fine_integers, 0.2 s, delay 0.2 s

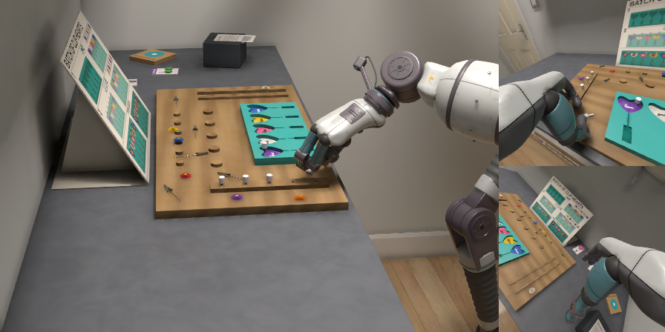R 537 -546 284, 0 0 -100, 100 0 0, 119, tips 21 -14 152, 30 130 154, 6 130 155. L 721 92 37, 22 -37 -90, -94 -33 -10, 10, tips 24 -36 133, 26 -80 135, 9 -54 93. Camera 1542 1375 696, -43 -81 -40, -88 47 0
53720,-54622,28365,22204,22206,-4,11900,2127,-1355,15192,2996,12957,15361,573,13026,15452,72112,9217,3685,23592,-17016,6052,994,2448,-3639,13320,2625,-7951,13517,887,-5393,9281

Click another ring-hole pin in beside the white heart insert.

53749,-54654,28304,22200,22220,-3,11900,2125,-1353,15192,2996,12954,15362,572,13022,15453,72374,8215,1809,23710,-16886,6030,1010,2458,-3590,13330,2593,-8035,13516,889,-5397,9231
